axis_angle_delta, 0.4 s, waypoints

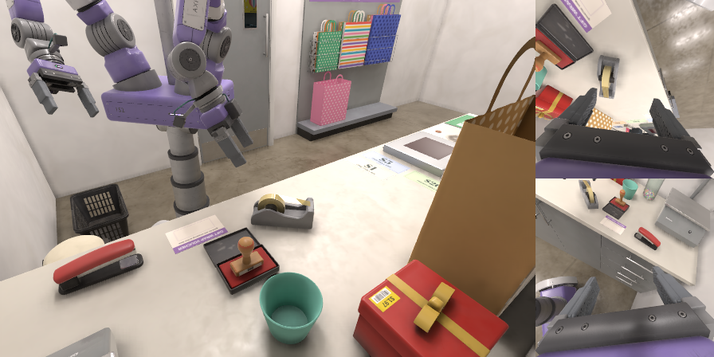R 379 -60 1134, 41 61 -68, 91 -18 38, 94. L 370 372 1062, -5 49 -87, -100 -10 0, 93. Camera 951 550 1366, -83 -17 -54, -20 98 1

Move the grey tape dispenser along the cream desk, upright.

right position: 0.0 0.0 0.0
left position: -1.8 -1.0 1.6; rotation: -0.02 0.69 0.73 0.4
